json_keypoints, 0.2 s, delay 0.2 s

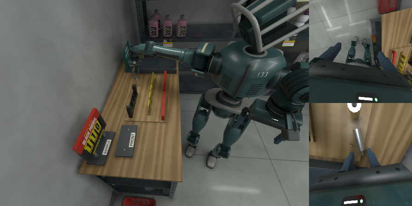R -28 -783 69, 15 2 -99, 75 -65 10, 39. L 409 79 419, 0 0 -100, 0 -100 0, 110. Base. Camera 772 -80 863, -54 -36 -76, -50 87 -5
{"right": {"points": [-46.6, -785.5, 187.4, -50.5, -763.9, 65.7, -5.9, -802.7, 71.9]}, "left": {"points": [409.2, 78.9, 538.5, 409.4, 13.8, 418.6, 409.1, 143.8, 418.5]}, "base": [0.0, 0.0, 0.000]}

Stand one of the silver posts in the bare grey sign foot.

{"right": {"points": [-42.6, -787.3, 164.5, -46.7, -765.7, 42.8, -2.0, -804.5, 49.0]}, "base": [0.1, 0.1, 0.000]}
